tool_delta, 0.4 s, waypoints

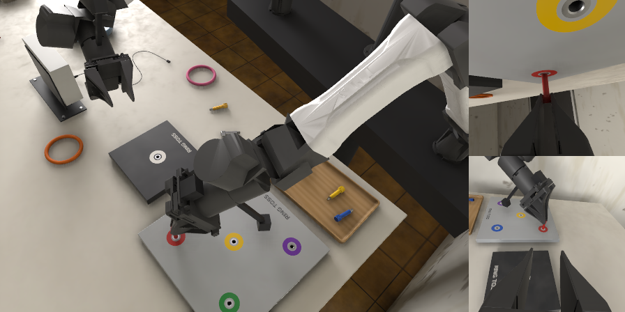R -185 439 441, 42 36 -83, -87 -9 -49, 36. L -76 554 243, -81 57 -13, 14 -2 -99, 10. Camera 1406, 3 81 59, 100 -4 0

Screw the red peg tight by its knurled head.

R500500500500500500500 L499503501558499539495
